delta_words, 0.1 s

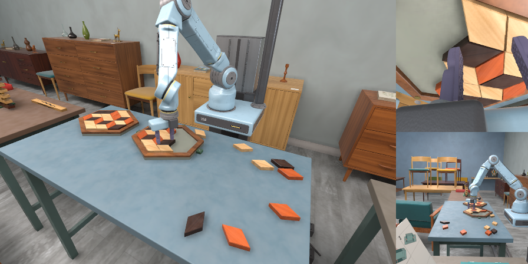R -102 399 671, 0 100 0, -85 0 -53, 47. Base. Camera 469, 1 49 87, 100 -2 0

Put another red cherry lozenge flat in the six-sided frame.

R near 1 tipaway 0
